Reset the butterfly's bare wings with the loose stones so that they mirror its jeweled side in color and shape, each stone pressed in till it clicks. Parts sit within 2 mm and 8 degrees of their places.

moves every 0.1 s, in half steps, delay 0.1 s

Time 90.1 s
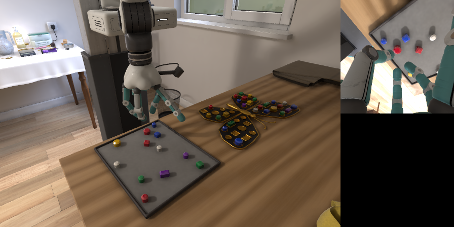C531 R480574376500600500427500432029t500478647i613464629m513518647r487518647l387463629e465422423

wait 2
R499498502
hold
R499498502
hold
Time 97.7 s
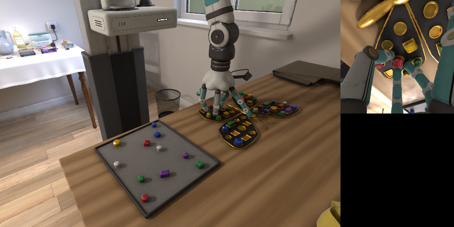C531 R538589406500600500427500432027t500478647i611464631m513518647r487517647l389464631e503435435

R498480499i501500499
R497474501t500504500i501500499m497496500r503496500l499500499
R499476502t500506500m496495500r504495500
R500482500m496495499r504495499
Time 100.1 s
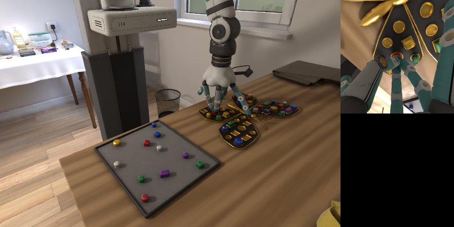C531 R538585406499600500427499432000t500494645i604466636m507506648r494506650l395466636e502433436

R444452473501494498500t500486501m507512500r495510497
R421456461500494500500m504507500r495508500
R409466453500494500500
R406482450500494500500
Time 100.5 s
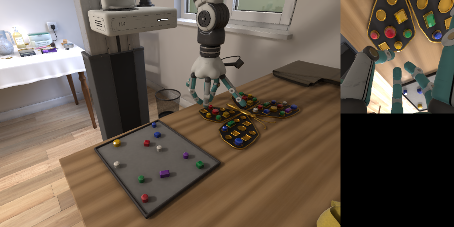C531 R525576399500600500429500429026t500478647i613464629m513518647r488516646l388463629e492425436

R404492449500494500500l499500500
R403496448499492502500
R401498447499492502500
R403500448500494500500
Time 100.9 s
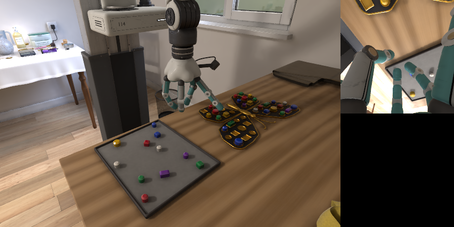C531 R505574388500600500433500425029t500478647i613464629m513518647r487518647l387463629e480422430

R403500448500494500500
R403500448499494502500
R403498448497494501500
R402498450497494501500
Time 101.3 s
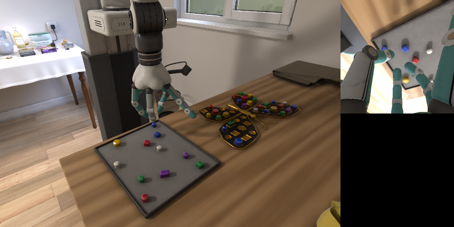C531 R484574376500600500437501422029t500478647i613464629m513518647r487518647l387463629e469423423

R407498452499494502500
R417500455499492502500
R431500463
R446500474500496500500
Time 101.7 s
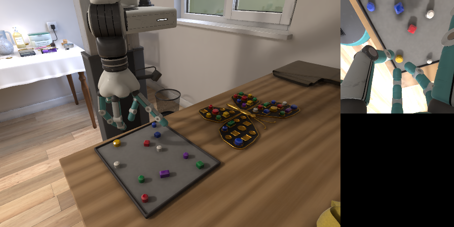C531 R465574366500600500441500419029t500478647i613464629m513518647r487518647l387463629e458424419

R465498485500496500500
hold
hold
hold
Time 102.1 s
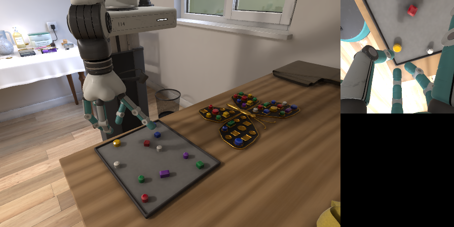C531 R459574363501600500443501418029t500478647i613464629m513518647r487518647l387463629e453426417

R500498500
R500502500500502500500
R501524503500512500500
R501546503500522500500
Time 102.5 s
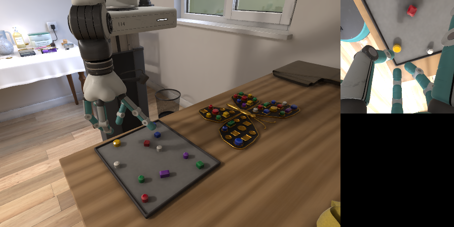C531 R459575363500600500441500419029t500478647i613464629m513518647r487518647l387463629e453426417

R501554503500526500500
R501550503500526500500
R501536503497516501500
R501522503
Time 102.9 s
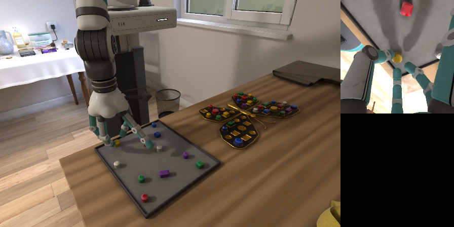C531 R459587363500600501427500431029t500478647i613464629m513518647r487518647l387463629e454433411

R501510503
R499506502
hold
hold
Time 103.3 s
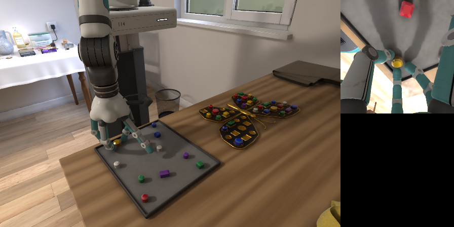C531 R459589363500600500427500432029t500478647i613464629m513518647r487518647l387463629e455435409

Rt500502500m499498500r501498500
Rt500505500m497496500r503495500
hold
Rt500505500m497496500r504495500
Rt500505500m497496500r504495499
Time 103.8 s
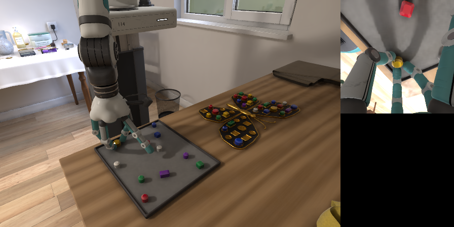C531 R459589363500600500427500432021t500482647i613464629m511515647r489514647l387463629e455435409

Rt500500499m497495500r501499499
Rt500502499i499500501m499498499r502497498l501500501
Rt500502498i498500502l502501502
Rm499500498r502498499
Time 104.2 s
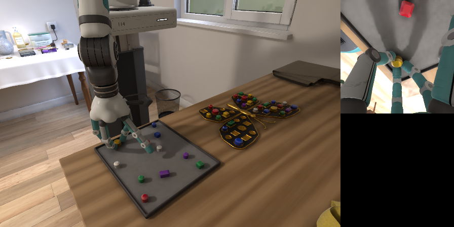C531 R459589363500600500427500432019t500482647i613464629m510513648r490513647l387463629e455435409

Ri498501502l502501502
hold
hold
hold
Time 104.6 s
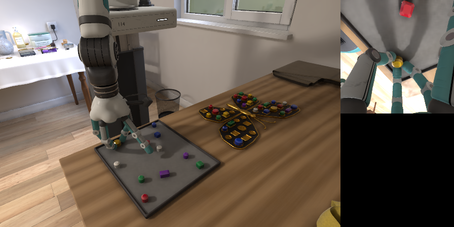C531 R459589363500600500427500432019t500482647i611464631m511514647r490513647l389464631e455435409

hold
R501498503
hold
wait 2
R499492502
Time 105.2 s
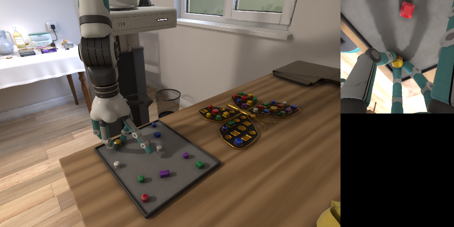C531 R460589363500600500427500432019t500482647i611464631m511514647r490514647l390464631e455435409

R499484502
R499478502
R504474502
R524472506
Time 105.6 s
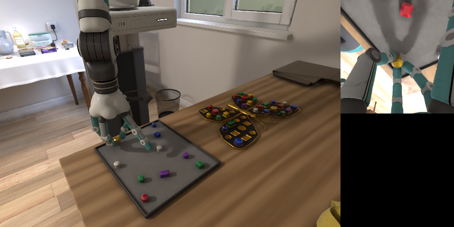C531 R460586363500600500427500432019t500482647i611464631m511514647r490514647l390464631e455433410

R547472512
R572474516
R590476518i499500501r501497498l501500501
R599484520
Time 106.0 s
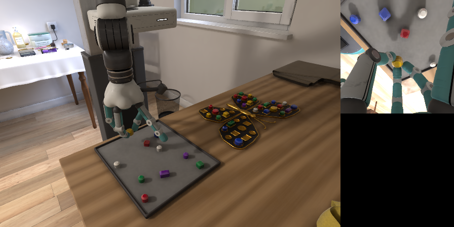C531 R472580365500600499427499432019t500482647i611464631m510514647r490513647l390464631e460429414

R600492520
R600498520501500498500
R600498522
R600498522
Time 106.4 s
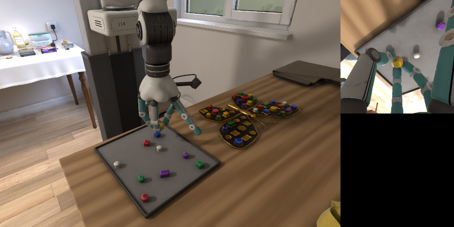C531 R494579370499600500427499432019t500482647i610464632m510514647r490513647l390464632e472429418

R600498520
R598498521
R598498521
R599498520m500498499r501498499
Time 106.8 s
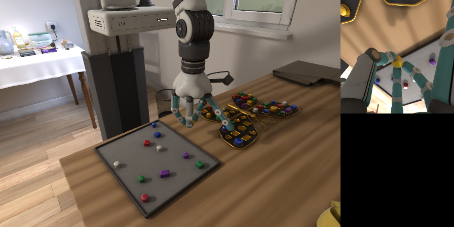C531 R516579374499600500427499432019t500482647i610464632m510514647r490513647l390464632e484431422

R599500520
R599502520
R597506519
R589512517
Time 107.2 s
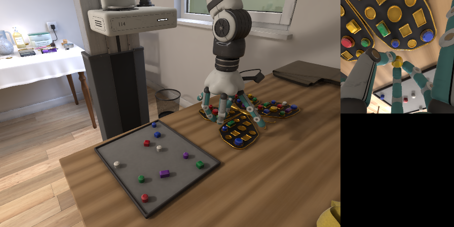C531 R538580378499600500427499432019t500482647i610464632m511514646r490513647l390464632e495436426

R576518516
R556520512
R536518507
R517510505
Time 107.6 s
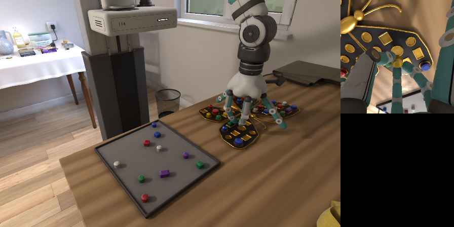C531 R553584381499600500427499432019t500482647i610464632m511514646r490513647l390464632e504444427

hold
hold
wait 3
R496496498
hold
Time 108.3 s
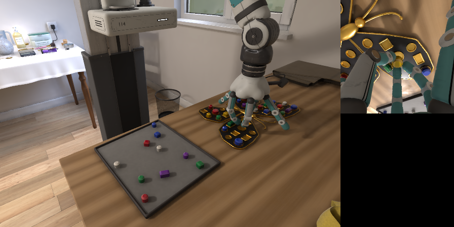C531 R555585382500600500427500432019t500482647i610464632m511514646r490513647l390464632e505445428

R496498498
hold
Rm499500500
R497498501
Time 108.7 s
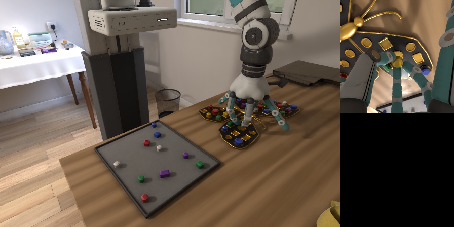C531 R555585381500600500427500432019t500482647i610464632m511514646r490513647l390464632e505445427

R497506501
R496514500
R496516500
R497512501
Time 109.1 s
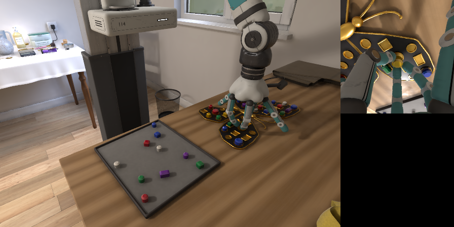C531 R554587381500600500427500432019t500482647i610464632m510515647r490513647l390464632e505446427

R497508501
R498504499
hold
hold
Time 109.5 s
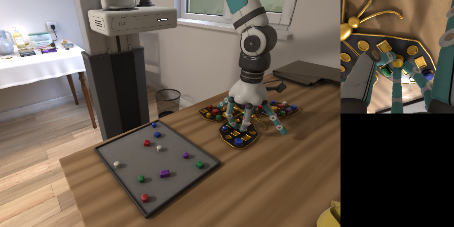C531 R554589381500600500427500432019t500482647i610464632m510515647r490513647l390464632e506448426

hold
Rt500501500m500499500r500499500
Rt500501500m500499500r501500500
Rt500499500m500501500r500501500
Rm501501500r499501500
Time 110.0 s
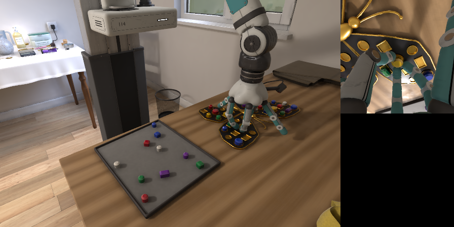C531 R554589381500600500427500432019t500482647i610464632m511515647r490513647l390464632e506448426

Rt500498500m501502500r499501500
Rr499501500
Rt500497500m502503500r498503500
Ri501500499r498504500l499500499
Ri502499498m501501500l498499498
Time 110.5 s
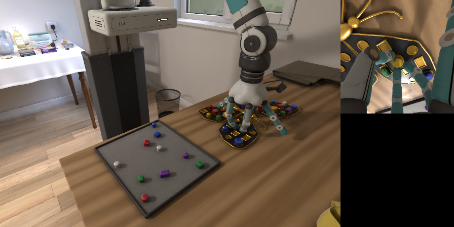C531 R554589381500600500427500432025t500479647i610464632m512517647r488515647l390464632e506448426

Rr499502500l497499497
R497492501i503499497
R497480501i503499497
R499472502t500504500m498497500r503496500
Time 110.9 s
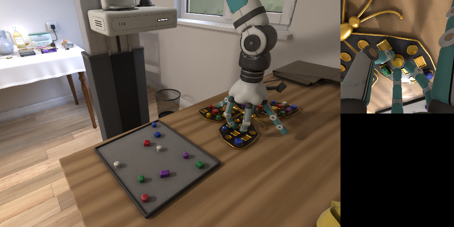C531 R554588381500600500427500432028t500478647i610464632m513518647r487518647l390464632e506448427

R502474501t500506500m497496500r503495500
R502484501m497495500r503495500
R500494500t500506500m497495500r504495500
Rt500506500m497495500r504495500
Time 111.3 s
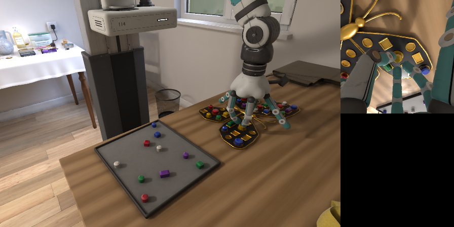C531 R555584381500600500427500432018t500483647i610464631m510514647r490514647l390464632e505445428

R497500501t500506499m496495499r504495499
R497500501t500506499m496495499r504494499
Rt500506499m496495499r504495499
R497502501t500504500r504495501
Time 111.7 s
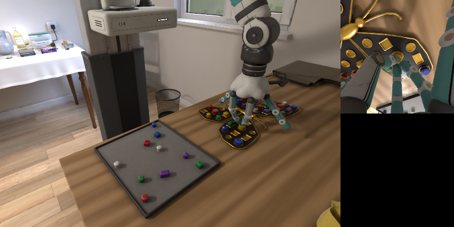C531 R555584382500600500427500432005t500490646i611464631m507509647r493508647l390464632e505445428

R497506501t500504501m495495502r505495502
R497512501t500502499m495495501r505495500
R498516499t500512493i500500499m491490492r510488492l499500499
R497524501t500507495i499500501m494494492r508492494l501500501
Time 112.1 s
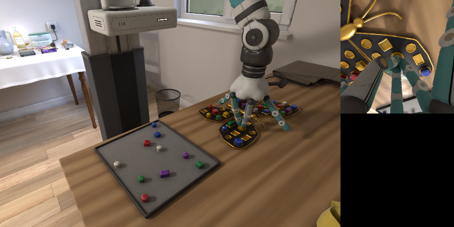C531 R555585381500600500427500432000t500493647i611464631m506505650r494505650l390464632e505446427

R499528502t500503498i497501502m496498495r506496496l502501502
R501530503i498501501r506497497l502501502
Ri499501501
Ri495502503r506497497l502500501
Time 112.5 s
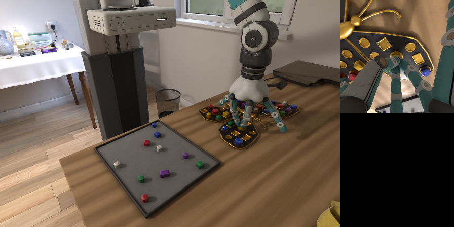C531 R554586381500600499427499432000t500495645i607465634m506506648r493505650l392465634e506447427

Rt500505498i497501503m494494496r508493495l501500500
Rt500506497i497501502m494493495r509492494l499500499
R500514504t500504498i500499500m495494496r508494495
R500492504t500496500i504499497m499500498r503500497l496499497
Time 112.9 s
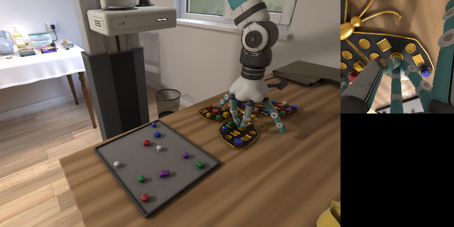C531 R555586381500600499427499432000t500496645i604467637m506507648r493505650l393465634e506447427

R493472497501496498500t500488501i508497493m504507499r498507497l496498496
R477456483501490498500t500486502i508498493m506509500r494511500l496498496
R453452468500484500500m504508500r494512501l497499497
R434456451500480500500t500494500r497506499
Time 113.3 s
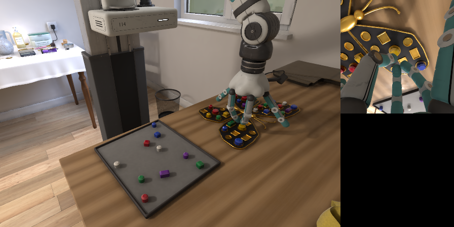C531 R552580379500600500431500428015t500484647i609465633m510512647r491512648l389464630e503443427

R423466442500478500500t500498500i503499498
R416480437500478500500
R416492437500476500500i503499497
R416496437500476500500
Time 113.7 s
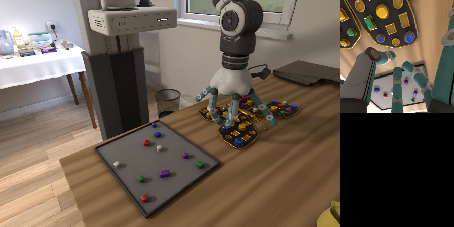C531 R535575366500600500444500417022t500481647i611464631m511515647r489515646l388464629e494438423

R416498437500478500500
R415498434500478500500
R415498434499476502500
R416500437499476502500
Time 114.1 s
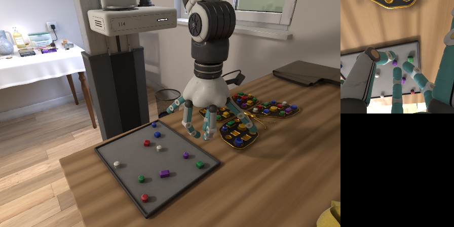C531 R517574352501600500459501409022t500481647i612464629m511515647r489515646l388464629e484439416

R416500437500478500500
R416498437498478499500
R419498440497476501500
R428498446499476502500
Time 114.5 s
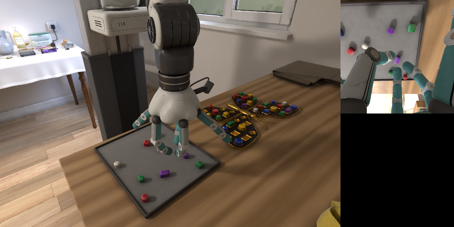C531 R499574338501600500476500403022t500481647i613464629m511515647r489515646l388464629e475442409

R441498454500480500500
R454498466500484500500
R472498479497488501500
R488498493
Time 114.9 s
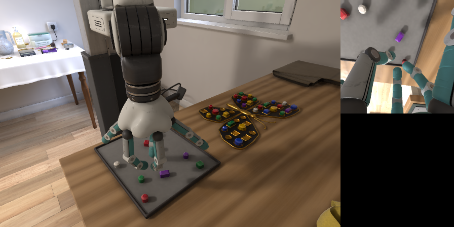C531 R488574328500600500490500401022t500481647i613464629m511515647r489515646l388464629e468446405

hold
hold
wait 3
R501500503
hold
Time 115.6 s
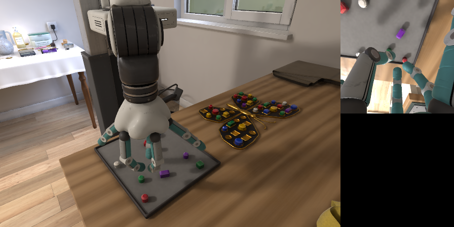C531 R487574328500600499491499400022t500481647i613464629m511515647r489515646l388464629e467446404

R501498503
hold
hold
R475498511
R456498515
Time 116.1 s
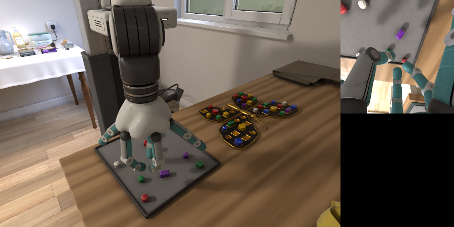C531 R487574328500600499491499400022t500481647i613464629m511515647r489515646l388464629e467446404

R466498513
R489498506
hold
hold
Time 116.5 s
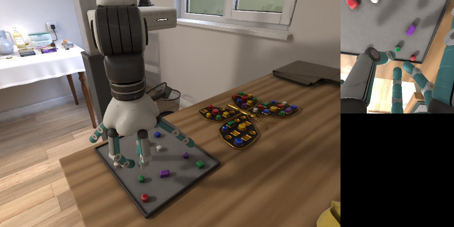C531 R481574330500600499491499400022t500481647i613464629m511515647r489515646l388464629e464444405

R501528503
R502558501
R502564501
R501548503
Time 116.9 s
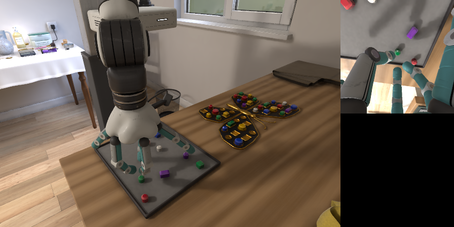C531 R482581330500600500491500400022t500481647i613464629m511515647r489515646l388464629e465448403

R499530502500500500500
R499518502
R499508502
hold
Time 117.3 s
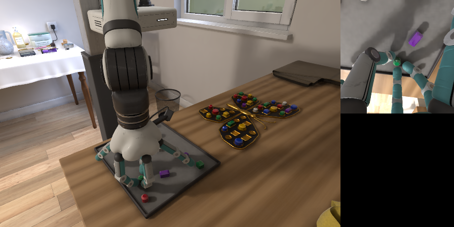C531 R482589330500600500491500400022t500481647i613464629m511515647r489515646l388464629e466454400

hold
Rt500502500m499498500r500499501
Rt500506500m497496500r502496501
Rm497495500r503496500
Rt500506500m497495500r504495500
